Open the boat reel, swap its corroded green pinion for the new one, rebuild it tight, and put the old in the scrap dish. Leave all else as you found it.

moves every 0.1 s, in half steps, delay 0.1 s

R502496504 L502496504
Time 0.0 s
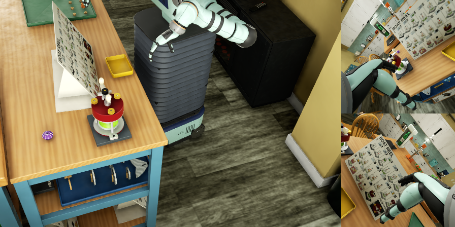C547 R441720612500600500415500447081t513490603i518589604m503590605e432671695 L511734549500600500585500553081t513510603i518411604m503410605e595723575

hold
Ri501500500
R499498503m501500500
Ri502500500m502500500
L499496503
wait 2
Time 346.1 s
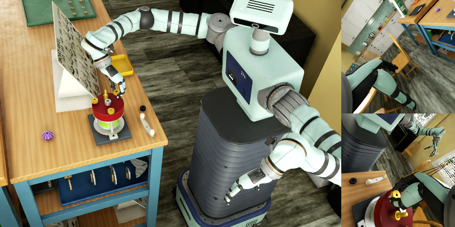C547 R470753514500600500576500435016t513525604i521552605m505555605e492717585 L571734396500600500592500540081t513510603i518411604m503410605e659724408

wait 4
R505502504
R508508507
R505508506
R502506504
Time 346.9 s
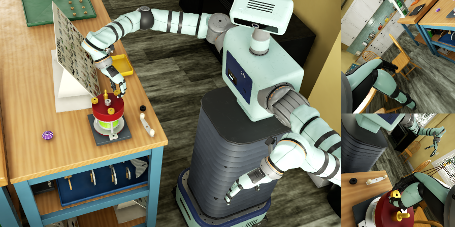C547 R471755514500600500576500435016t513525604i521552605m505555605e492718587 L571734396500600500592500540081t513510603i518411604m503410605e659724408

R501506502
hold
hold
R502500504
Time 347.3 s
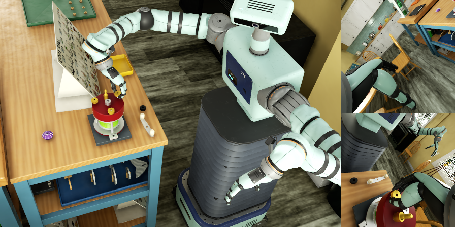C547 R471756514500600500576500435016t512525604i521552605m505555605e492719586 L572734396500600500592500540081t513510603i518411604m503410605e659724408

hold
hold
hold
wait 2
R503496505
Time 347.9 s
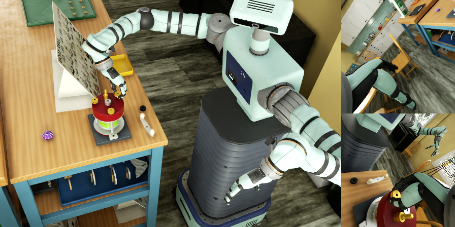C547 R471756514500600500576500435016t512525604i521552605m505555605e492719587 L571734396500600500592500540081t513510603i518411604m503410605e659724408

hold
hold
R503500505t503521493i498489496m500489495
R502504504t504525490i497487495m500487494
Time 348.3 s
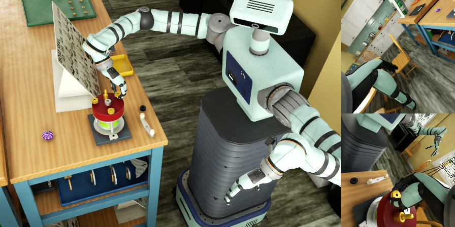C547 R471756514500600500576500435016t512525604i521552605m505555605e492719587 L571734395500600500592500540081t513510603i518411604m503410605e659724408

hold
R500500504500508500500t504524490
R500500504500538500500t504522492i498489496m499488495
R501498506501570502500t503521492
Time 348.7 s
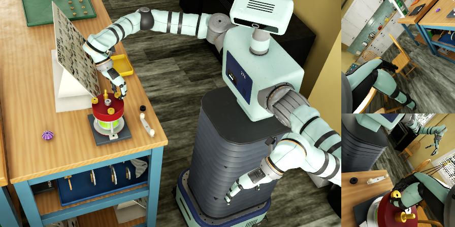C547 R471757514500600500571500430015t512526604i520551605m505555605e492720590 L571734395500600500592500540081t513510603i518411604m503410605e659724408

R501498506501596502500t503520493i498490496m500489495
R501498506498612501500t504518494i498490497m500490496e520468578
R501498506498616501500t504517495i498491497
R501498506498614501500t503512497i499493498m500491497
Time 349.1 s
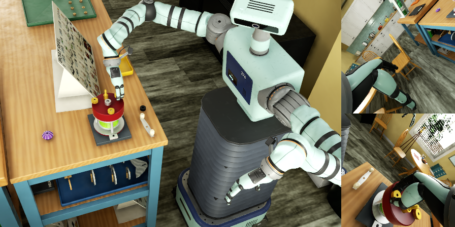C547 R472757514500600501515501401015t511526604i520552605m505556605e495716603 L572734396500600501592500540081t513510603i518411604m503410605e659724408

R501498506498604501500t501504499i500497499m500496499
R501498506498582501500t499499500i500499500m500499500
R499498507498516501500t499498500i499500500m500500499
R497498508500446500500t500497499i499500499m500500499
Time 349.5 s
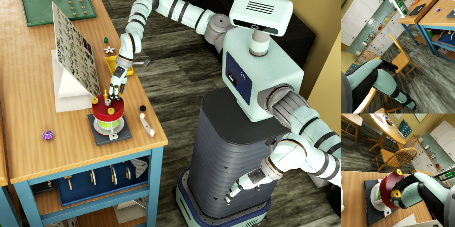C547 R472757513500600500443500418017t512526604i521554606m505558606e498706606 L571734395500600501592500540081t513510603i518411604m503410605e658724408

R496500509502408499500t500497499i499501499m500501499
R497498506500390500500t500496500i499501499m500503500
R500498504500384500500m500503500
R503498501499384498500t501501501i500498499m500501500
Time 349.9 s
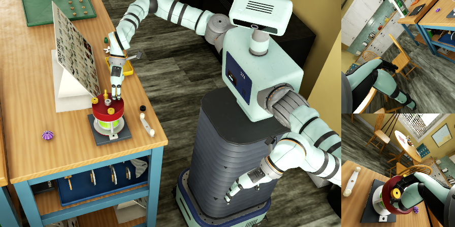C547 R471757514500600501510501401026t511522604i520560606m505561605e495716602 L571734396500600500592500540081t513510603i518411604m503410605e658724408

R503496501497396499500t502503500i500496499m500497499
R501496502497420499500t502512497i500493498m500492498
R501496502500486500500t503520493i499489497m500488496
R503496501503554501500t503524490i498487496m500487495e509488543
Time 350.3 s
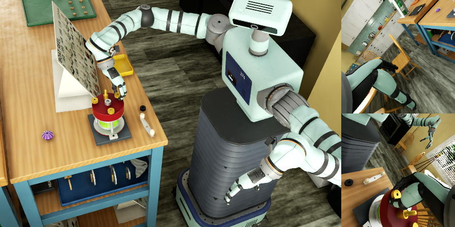C547 R471757514500600499569499428019t513526604i520555604m505558604e492719591 L571734395500600500592500540081t513510603i518411604m503410605e658724408

R503496505501594502500m499489496
R503496505501612502500m499489496
R500496504500616500500i498488497m499488496
R499496503498616501500t501515495i499491498m500490497
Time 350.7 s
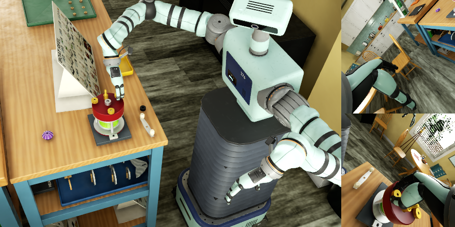C547 R472757514500600502504502400014t514529603i520554604m505558605e496712605 L572734396500600500592500540081t513510603i518411604m503410605e658724408

R499496503496604502500t500505498i500497499m500496499
R498496505496580502500t499499500i500500499m501500500
R497496506498516501500t499499500i499501500m500501500
R497496506500448500500t499499500i499500500m500501500
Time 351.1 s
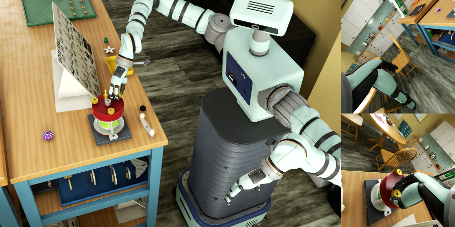C547 R472757514500600500443500418018t514527603i521556605m505559605e498706606 L572734395500600500592500540081t513510603i518411604m503410605e658724408

R497498508500410500500
R498498505500394500500i499499499
R499498503499388498500i499497499m500500499
R500496500499386498500t499497501i499500500m501500500
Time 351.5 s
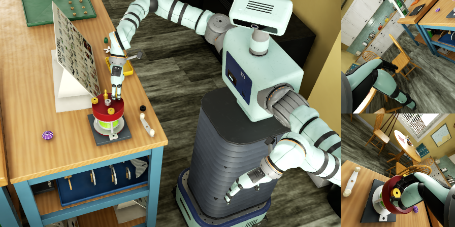C547 R471757514500600501509501400020t514527603i520559605m505561605e495715602 L571734396500600500592500540081t513510603i518411604m503410605e658724408

R502496499497394499500t500502500i500497500m501497499
R503496501498414501500t501513496i499492498m500492498
R502498504501478502500t502524491i499488497m500488496e498496479
R504498503503550501500t502523490i499489497m499489496
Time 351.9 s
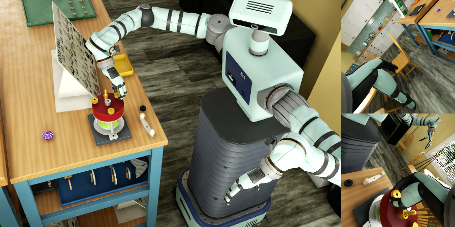C547 R471757514500600499570500428017t514527603i520555604m505558604e492718591 L571734396500600500592500540081t513510603i518411604m503410605e658724408

R504496503503592501500t501521492i499491498
R502498504500610500500t500516494i499493498m500492498
R502498504498614501500t500519493i499492498m500490497
R502498504498612501500t500517493m500491497
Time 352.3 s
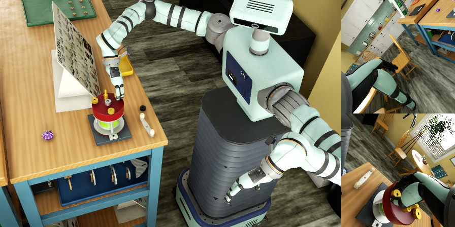C547 R472757514500600501506501400015t514529603i520555605m505558605e497712605 L572734396500600500592500540081t513510603i518411604m503410605e659724408

R499498503498604501500t500507498i499497499m500496499
R499498503498588501500t500499500i499500500m499500500
R498496505498528501500t500499500i500501500m500501500e502484495
R498498505500456500500t500498500i500501500m499501500
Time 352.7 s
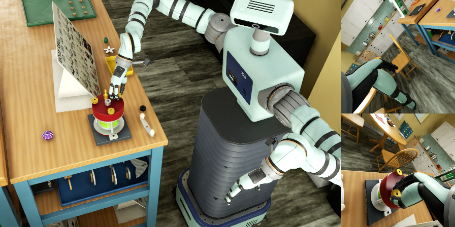C547 R472757513500600500442500418018t515528604i520556605m505560605e498704606 L572734395500600500592500540081t513510603i518411604m503410605e658724408

R497498508500414500500i500501500m500501500
R497498506500396500500t500498500
R499498503500388500500t500499500m500501499
R503498501498384501500t498498501i499499500m501500500
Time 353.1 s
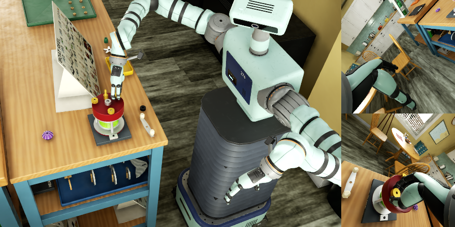C547 R471757514500600502504502400022t515526604i521560605m504561605e496713603 L571734396500600500592500540081t513510603i518411604m503410605e658724408

R503496501497392499500t498501500i499498499m501499500
R500496500499408498500t499510497i499494499m501494499
R501496502500464500500t501520492i499489497m500490497e494518463
R503498501501538502500t502525490i499488497m499488496
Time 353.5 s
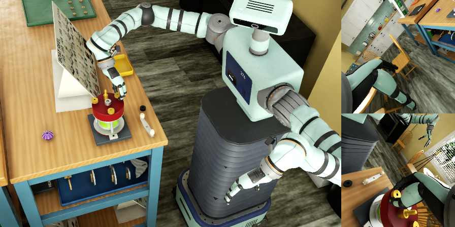C547 R471757514500600500569500428019t514526604i520556605m505559604e492719590 L571734396500600500592500540081t513510603i518411604m503410605e658724408

R504496503501586502500
R502496504501608502500i498490497m500489496
R501498502500616500500t501523490i498489497m500487496
R498498501498618501500t500520492i498490497m500487496
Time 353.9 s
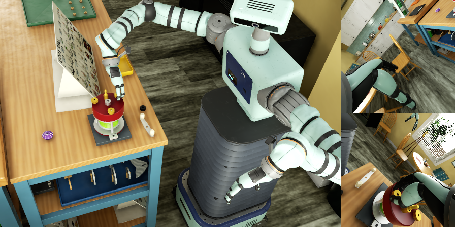C547 R472757514500600502511502401014t515530603i520554605m505559605e496714605 L572734396500600500592500540081t513510603i518411604m503410605e659724408

R499496503498608501500t500509497i499495499m500494499
R497496504498594501500t500500499i500501500m499500500
R496496505498562501500t500499500m500501500
R497496506498526501500t500499500i500501500m500502500
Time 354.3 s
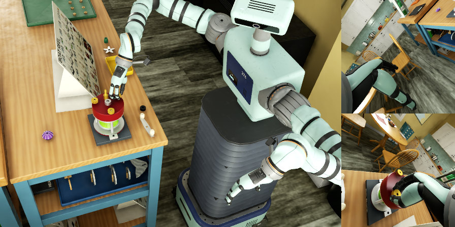C547 R472757513500600501440501420017t515528604i521556605m504560605e498706605 L572734395500600501592500540081t513510603i518411604m503410605e658723408

Rt499499500i499501500
Rm500502499
R498498505501498502500i499500499m500500499
R500498504501474502500m500498500
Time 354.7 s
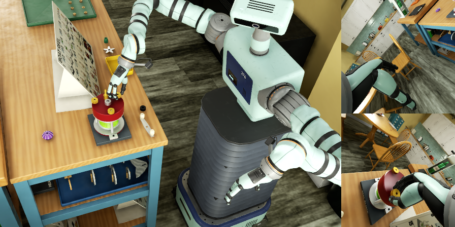C547 R472757514500600500436500424021t515526604i521559605m505562605e498706605 L571734396500600500592500540081t513510603i518411604m503410605e658723408

R500498504500440500500t499501499m500497500
R500498504500410500500t499501499i499497499m500497500
R498498505500392500500m500497500
R499498503500386500500
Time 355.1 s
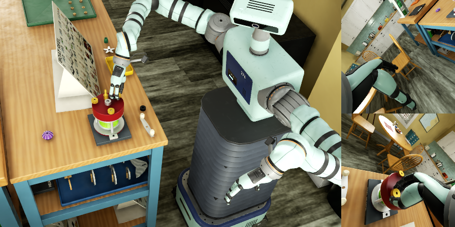C547 R471757514500600501482501402020t515527603i520559604m505560605e497712605 L571734396500600500592500540081t513510603i518411604m503410605e659724408

R501498502500384500500t498494501i500501500m501500500
R503496501497392499500t499503500i500498500m501497499
R503496501497406499500t500514496i499493499m500492497
R504496503500464500500t502524490i499489497m500487495
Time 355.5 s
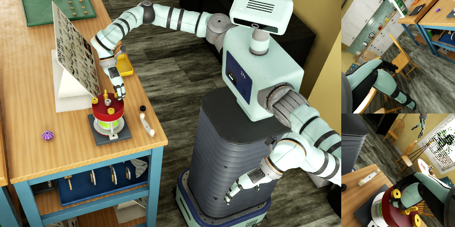C547 R471757514500600500561499421020t514525603i520558604m505559605e492719590 L571734396500600500592500540081t513510603i518411604m503410605e659724408

R504496503503538501500e504490529
R505496504503586501500t501523490i499491498m500488496
R505496504501608502500
R502496504499614503500t501522491
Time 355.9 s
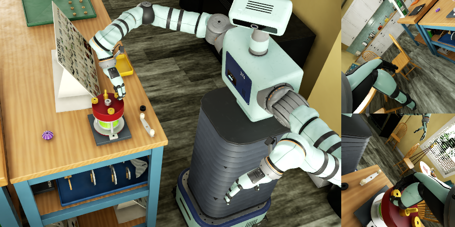C547 R471757514500600501532501405015t514529603i520555604m506558605e495715602 L571734396500600500592500540081t513510603i518411604m503410605e658724408

R502498504498612501500t501521491
R502498504498604501500t500510497i499495499m500494498
R499498503498594501500t500499500i500499500m500499500
R500496504498544501500t500499500i500501500m500501500e503476492
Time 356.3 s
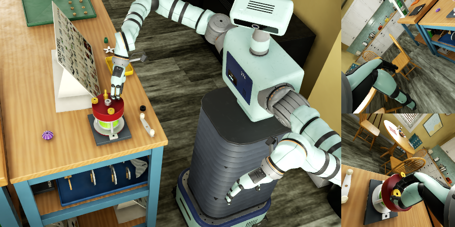C547 R472757514500600501453501412016t514528603i520556605m506559605e498706606 L572734395500600500592500540081t513510603i518411604m503410605e658724408

R501498506498470501500t500498500i500501500m500501500
R499500507500420500500i500502500m500501500
R498498505500398500500
R499496503500390500500i499499499m500500499
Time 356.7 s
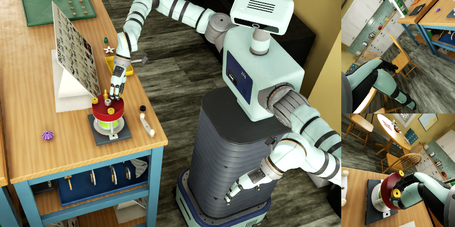C547 R471757514500600501479501402021t515526603i520559605m506561605e497710606 L571734396500600500592500540081t513510603i518411604m503410605e658724408

R501496502499386498500m500500499
R503496501497390499500t498501500i500498500m500497499
R503496501497402499500t499511497i500494499m499492498
R501498502500450500500t501521492i499490498m499488497
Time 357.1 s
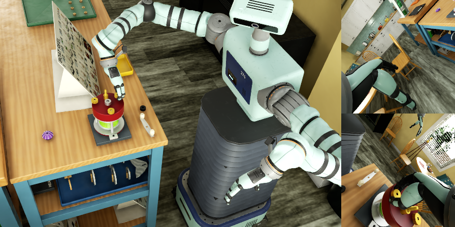C547 R471757514500600500559500419020t514526603i520558605m506560604e493718591 L571734396500600500592500540081t513510603i518411604m503410605e659724408

R503498501501524502500t502523490i499489497m499488496
R504496503503578501500t501523490i499490497e513482563
R502496504501604502500t500523490m500489496
R501498502501614502500m500487496
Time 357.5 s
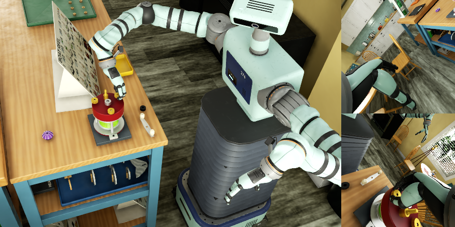C547 R471757514500600501537501407014t515530603i520554604m504558604e495715601 L572734396500600500592500540081t513510603i518411604m503410605e659724408

R501498502498614501500i498490497
R499496503498608501500t499512496i499494499m500492498
R499498503498598501500t500501500i500499500m500499500
R497498504498556501500t500499500i500501500m500501500
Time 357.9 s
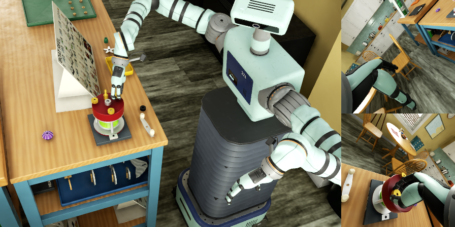C547 R472757514500600501456501410015t516529603i521555605m504558605e498704606 L572734395500600500592500540081t513510603i518411604m503410605e658724408

R497498506498484501500t500499500i500501500m500502500
R497498508500430500500t500499499i499502499
R497498508500402500500
R499498503500390500500t499500499m500501499
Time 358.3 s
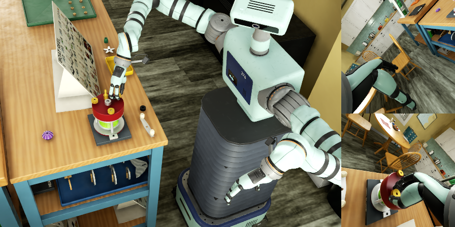C547 R471757514500600501475501403020t516527603i521559605m504561605e497709606 L571734396500600500592500540081t513510603i518411604m503410605e658724408

R501498502499386498500t499500500i500498500
R503496501497388499500t497496501i499502501m501500500
R503496501497400499500t498505499i499497500m501496499
R503496501500438500500t499516495i498493499m500490498
